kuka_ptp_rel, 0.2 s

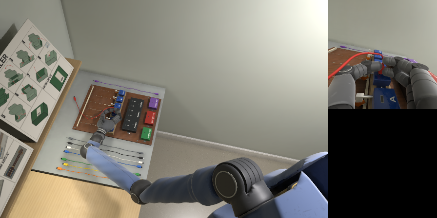R joints 25 17 70 52 67 16 83, 237 -1053 77, -69 -72 -9, -72 67 20, 0, tips 0 -12 160, 15 10 161, -15 9 161. Torso joints 933. Base. Camera 505 -137 1557, -32 -45 -83, -90 42 12

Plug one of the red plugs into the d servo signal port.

PTP_REL {A1 0.44, A2 0.37, A3 0.33, A4 -0.64, A5 0.36, A6 0.27, A7 0.19}
